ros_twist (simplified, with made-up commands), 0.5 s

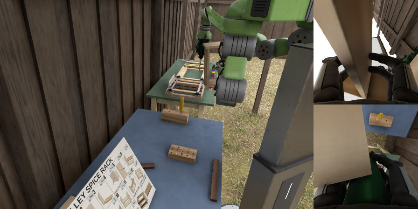R 694 -91 482, 5 1 -100, 52 85 4, 17, tips 20 -16 144, 18 18 145, -18 18 145, -18 -18 145. L 566 -204 432, 74 -56 36, 61 79 -2, 11, tips 17 12 129, 18 -14 130, -18 -13 131, -18 14 129. Base. Camera -543 815 790, 82 -38 -43, -41 -91 3

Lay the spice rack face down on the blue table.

right_twist: {linear: {x: 0.012, y: 0.000, z: -0.007}, angular: {x: 0.00, y: 0.01, z: 0.00}}
right_gripper: {position: 0.003}
right_thumb: {thumb_x: 0.000, thumb_y: 0.000, thumb_z: 0.000}
right_index: {index_x: 0.000, index_y: 0.000, index_z: 0.000}
right_middle: {middle_x: 0.000, middle_y: 0.000, middle_z: 0.000}
right_ring: {ring_x: 0.000, ring_y: 0.000, ring_z: 0.000}
left_twist: {linear: {x: 0.012, y: 0.000, z: -0.006}, angular: {x: 0.00, y: 0.01, z: 0.00}}
left_gripper: {position: 0.000}
left_thumb: {thumb_x: 0.000, thumb_y: 0.000, thumb_z: 0.000}
left_index: {index_x: 0.000, index_y: 0.000, index_z: 0.000}
left_middle: {middle_x: 0.000, middle_y: 0.000, middle_z: 0.002}
left_ring: {ring_x: 0.000, ring_y: 0.000, ring_z: 0.000}
cmd_vel: {linear: {x: 0.001, y: 0.000}, angular: {z: 0.001}}
